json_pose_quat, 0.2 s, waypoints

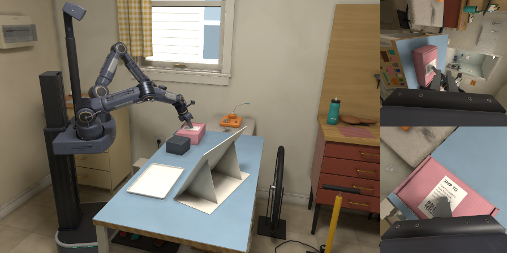R 670 81 84, 43 20 -88, 41 -91 0, 0. L 549 277 222, 77 -52 -37, 34 -15 93, 13. Base. Camera 433 -1807 776, 11 93 -34, 99 -12 1
{"right": {"position": [0.670, 0.081, 0.084], "rotation": [0.052, -0.948, -0.203, -0.240], "gripper": 0.000}, "left": {"position": [0.549, 0.277, 0.222], "rotation": [0.504, 0.717, 0.413, 0.248], "gripper": 0.013}, "base": [0.000, 0.000, 0.000]}

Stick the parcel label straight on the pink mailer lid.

{"right": {"position": [0.638, 0.092, 0.093], "rotation": [0.052, -0.949, -0.203, -0.237]}, "left": {"position": [0.550, 0.277, 0.222], "rotation": [0.504, 0.718, 0.412, 0.248]}}
